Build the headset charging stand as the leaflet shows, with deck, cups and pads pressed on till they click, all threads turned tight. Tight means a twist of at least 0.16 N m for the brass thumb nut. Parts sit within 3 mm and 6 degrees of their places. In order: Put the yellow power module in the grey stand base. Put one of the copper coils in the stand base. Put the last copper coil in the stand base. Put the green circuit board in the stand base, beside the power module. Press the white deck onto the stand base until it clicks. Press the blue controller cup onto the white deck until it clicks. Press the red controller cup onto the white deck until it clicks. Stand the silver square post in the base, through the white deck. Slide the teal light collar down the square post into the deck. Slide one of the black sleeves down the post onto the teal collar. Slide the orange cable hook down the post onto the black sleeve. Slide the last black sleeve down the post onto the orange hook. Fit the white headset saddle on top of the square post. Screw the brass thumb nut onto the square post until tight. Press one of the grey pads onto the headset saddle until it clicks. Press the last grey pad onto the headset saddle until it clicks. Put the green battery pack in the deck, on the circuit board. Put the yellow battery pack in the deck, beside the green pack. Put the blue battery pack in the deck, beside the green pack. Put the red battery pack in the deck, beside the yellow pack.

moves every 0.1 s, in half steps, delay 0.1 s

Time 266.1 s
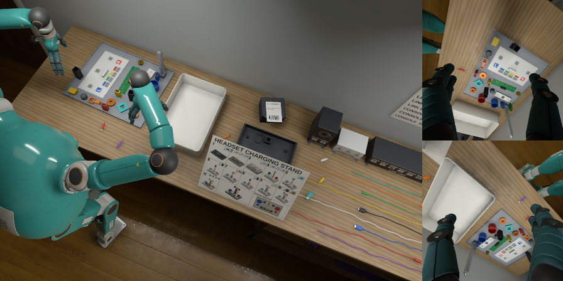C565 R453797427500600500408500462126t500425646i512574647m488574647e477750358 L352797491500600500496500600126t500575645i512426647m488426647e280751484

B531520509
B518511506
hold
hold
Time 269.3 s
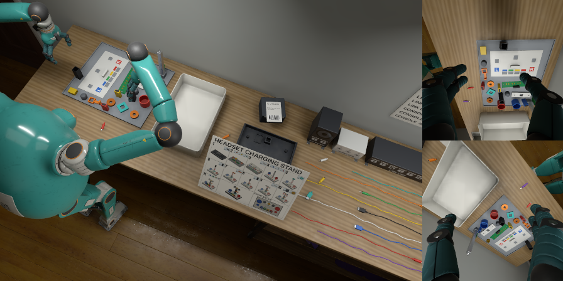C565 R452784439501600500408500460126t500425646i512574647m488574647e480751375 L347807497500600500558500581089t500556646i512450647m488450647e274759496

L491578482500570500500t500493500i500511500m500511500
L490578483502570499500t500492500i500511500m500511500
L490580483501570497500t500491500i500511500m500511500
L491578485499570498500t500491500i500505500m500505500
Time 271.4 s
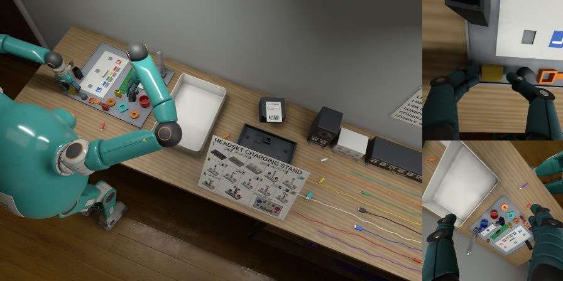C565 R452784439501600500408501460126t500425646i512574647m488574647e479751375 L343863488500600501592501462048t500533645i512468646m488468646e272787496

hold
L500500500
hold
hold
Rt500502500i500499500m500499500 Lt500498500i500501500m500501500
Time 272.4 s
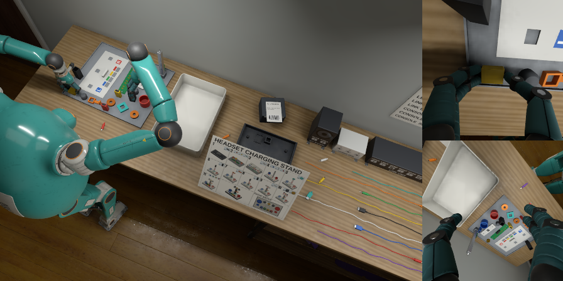C565 R452784439501600500408501460105t500438645i512560647m488560647e479751375 L343864488500600501592501461040t500529646i512472647m488472647e271787496

Rt500506500i500488500m500488500 Lt500487497i500510498m500510498
Rt500506500i500487500m500487500 Lt500487496i500510498m500510498
Rt500507500i500488500m500488500 Lt500487496i500510498m500510498
Rt500508500i500488500m500488500 Lt500487496
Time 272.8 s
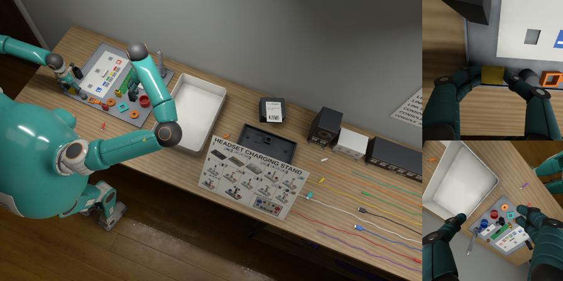C565 R452784439501600500408501460083t500446645i512545646m488545646e479751375 L343864488500600501592501461035t500526645i512474646m488474646e271787496

Rt500509500i500489500m500489500
Rt500509500i500495500m500495500
Rt500509500i500496500m500496500
Rt500509500
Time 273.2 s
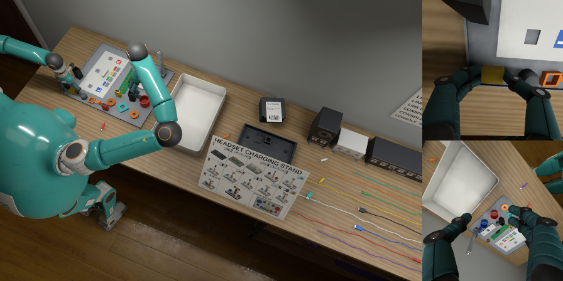C565 R452784439501600500408501460062t500456646i512535647m488535647e479751375 L343864488500600501592501461035t500526645i512474646m488474646e271787496

Rt500504500i500495500m500495500
Rt500501500i500499500m500499500
Rt500504500i500498500m500498500
Rt500514497i500491498m500491498
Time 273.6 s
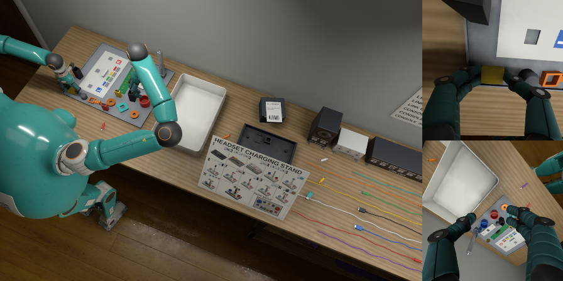C565 R452784439501600500408501460052t500462646i512532647m488532647e479751375 L343864488500600501592501461035t500526645i512474646m488474646e271787496

Rt500503500i500501500m500501500
L500488500500498500500
L501472502500496500500
L505458509500480500500
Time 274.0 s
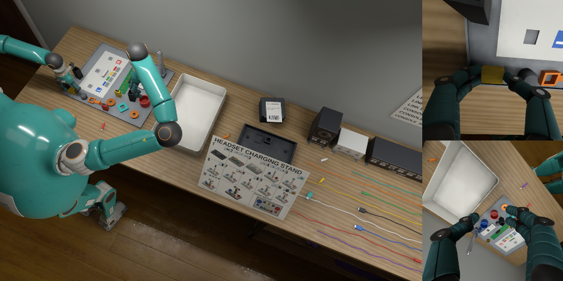C565 R452784439501600500408501460049t500466645i512532647m488532647e479751375 L343861489500600501593501463035t500526645i512474646m488474646e271786496

L512452516500456500500e508474505
L518454522500438500500e511476507
R500502500 L520458525500430500500
R493518504e500500500 L522462524499426498500
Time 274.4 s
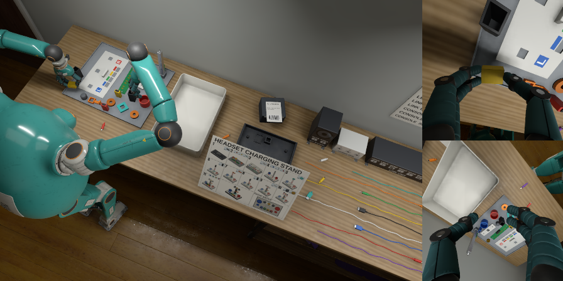C565 R452784439501600500408500460050t500466646i512533647m488533647e480751375 L346852493500600502600500503035t500526645i512474646m488474646e273782497

R483538510e500498500 L521462527499426498500
R471568518e501512513 L521464527500426500500
R461592524501502502500e502528527 L520466525500426500500
R455608530501502502500 L521462527500426500500
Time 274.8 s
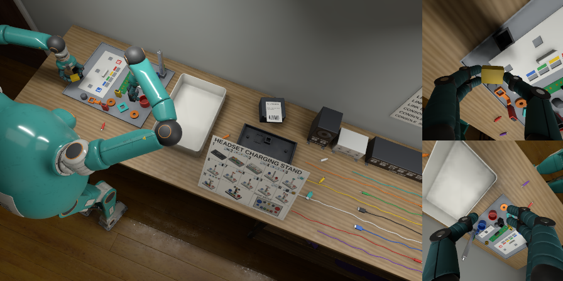C565 R446798442500600500408500461050t500466646i512533647m488533647e480754378 L351843498500600502583499555035t500526645i512474646m488474646e277779498

R451616532500502500500 L520464525499426498500
R449616531 L521462527499426498500
R449616531503502501500 L520464525500426500500
R450618530 L520462525500426500500
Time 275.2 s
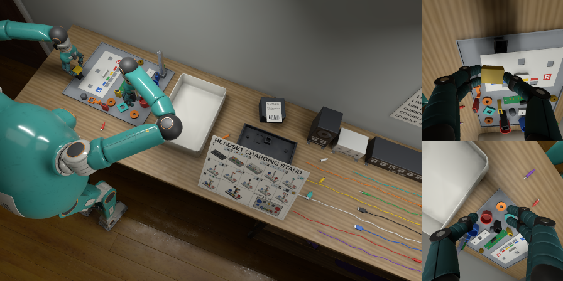C565 R436823449500600500407500462050t500466646i512533647m488533647e479765389 L355835504500600501542499591035t500526645i512474646m488474646e281778500

R451616532501502502500 L520462525500424500500
R453612531501504502500 L521464527500426500500
R454610528 L520466525500426500500e524482504
R467592520 L517488520500440500500e518490503
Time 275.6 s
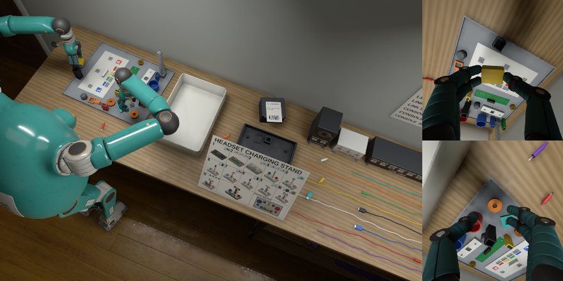C565 R426848456500600499407500464050t500466646i512533647m488533647e474780401 L359828509500600501487499599035t500526645i512474646m488474646e286775501

R485572509 L511518514500460500500e511506503
R495546503 L506530506500480500500
R498518501
hold
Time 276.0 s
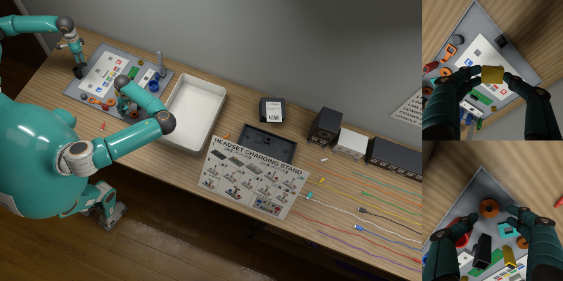C565 R424859458500600500407500464050t500466646i512533647m488533647e472786403 L361831511500600501468499595035t500526645i512474646m488474646e288776501

L499500498500500500500
hold
L500500500
R504512500
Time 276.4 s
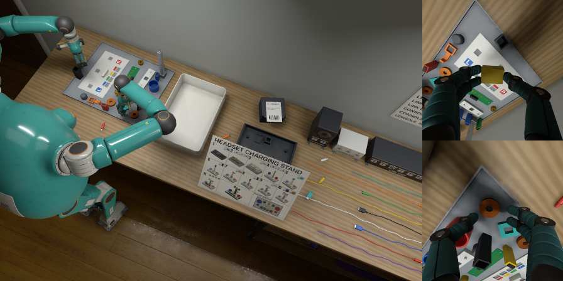C565 R424858457500600500407500464050t500466646i512533647m488533647e472786403 L361831511500600501468499595035t500526645i512474646m488474646e287776501

R512530500503500501500
R512538500
R506534499
R500522500500500500500
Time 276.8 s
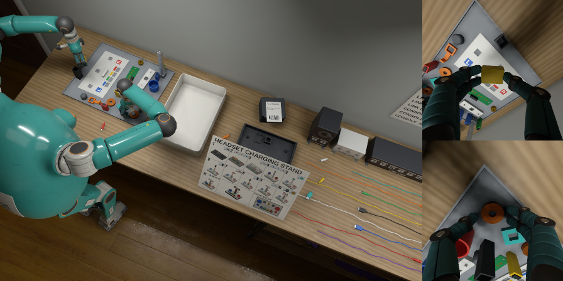C565 R426865457499600501407500464050t500466646i512533647m488533647e472789402 L361831511500600501468499595035t500526645i512474646m488474646e288776501

hold
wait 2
Rt500506500i500494500m500494500
Rt500512500i500488500m500488500
Rt500512500
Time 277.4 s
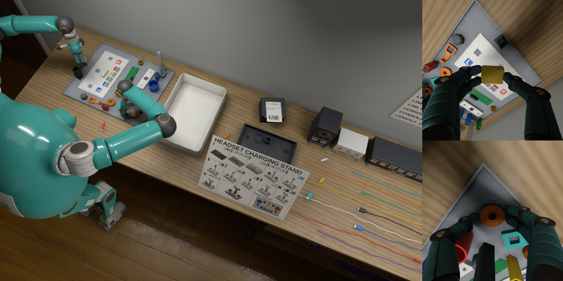C565 R425866457499600501407499464045t500469646i512531647m488531647e472790402 L361831511500600501468499595035t500526645i512474646m488474646e287776501

Rt500504499i500497499m500498499
Rt500506498i500497499m500498499
Rt500510496i500493498m500494498
R502496499t500509497
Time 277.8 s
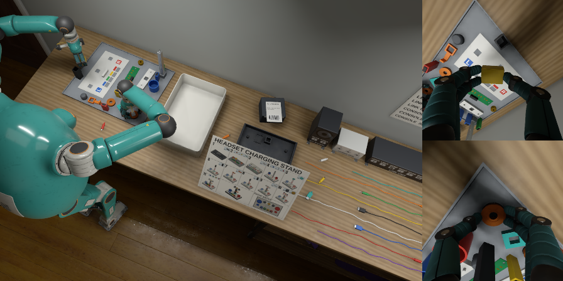C565 R425866457499600501407500464035t500474645i512527646m488526646e472790402 L361831511500600501468499595035t500526645i512474646m488474646e288776501

R502480499t500510497i500490498m500491498
R503458501t500506499i500492499m500494499
R510432501500498500500m500495499
R524414502500492500500m500497500
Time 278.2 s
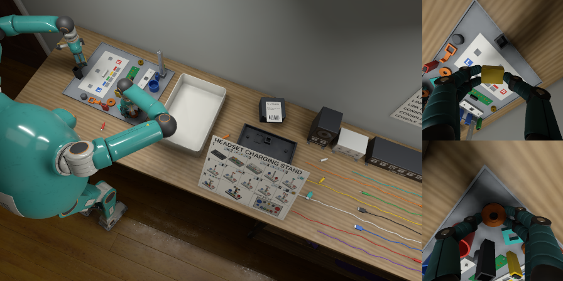C565 R426860457499600501407500464032t500475645i512526646m488523646e473786401 L361831511500600501468499595035t500526645i512474646m488474646e288776501

R554402500500486500500i500494498m500497499
R576398498497480499500
R585398498497478499500 L500500500
R586398499500476500500
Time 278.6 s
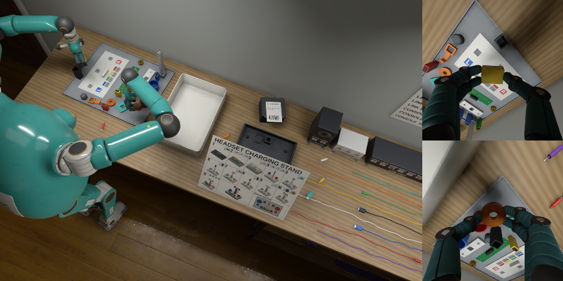C565 R438839457500600501412500453032t500475645i512526646m488523646e478773393 L361831511500600501468499595035t500526645i512474646m488474646e287776501

R586400499500476500500
R586400499498476501500
R586400499497476499500
R588398498499476498500
